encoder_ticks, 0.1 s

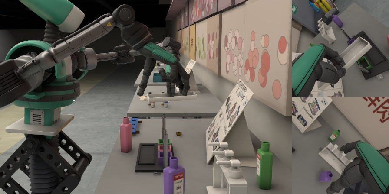R joints 47 85 -13 105 90 -82 6, 458 -409 1161, -1 0 -100, 98 21 -1, 96, tips 15 -12 123, 23 106 124, 6 106 125, -10 40 66, -21 39 60. L joints 99 40 -84 90 117 -69 -41, 498 51 1082, 1 -1 -100, -4 100 -1, 0, tips 16 -42 123, 23 -57 125, 7 -54 124, -10 -43 56, -22 -42 51. Torso joints 284. Base. Camera 447 -1274 1297, -4 98 -17, 100 4 -1
2577,3011,1895,3246,3073,1117,2116,96,15,-12,123,23,106,124,6,106,125,-10,40,66,-21,39,60,3178,2505,1087,3068,3379,1268,1580,0,16,-42,123,23,-57,125,7,-54,124,-10,-43,56,-22,-42,51,284,0,0,2048

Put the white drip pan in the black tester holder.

2580,3009,1895,3245,3071,1114,2116,96,15,-12,123,23,106,124,5,106,125,-10,40,66,-21,39,60,3237,2530,1036,3205,3308,1387,1824,0,16,-51,119,22,-51,122,6,-46,120,-10,-44,55,-21,-42,51,284,0,0,2048
